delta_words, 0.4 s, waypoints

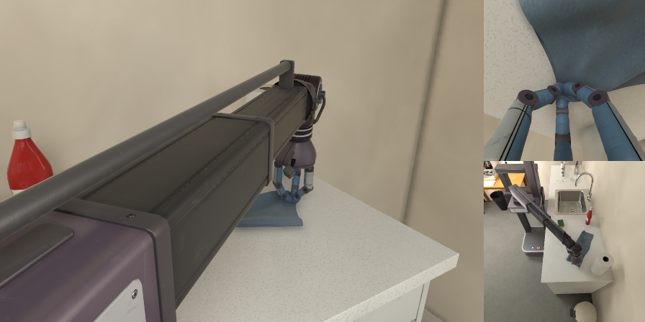R 116 399 787, 0 99 13, -70 -10 71, 0, tips 0 -7 148, 6 2 147, -6 0 147. Camera 1330, 0 37 93, 100 -1 0

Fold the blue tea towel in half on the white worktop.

R down 2 away 1 tipnear 8 open 50t500533476i461479461m537482464
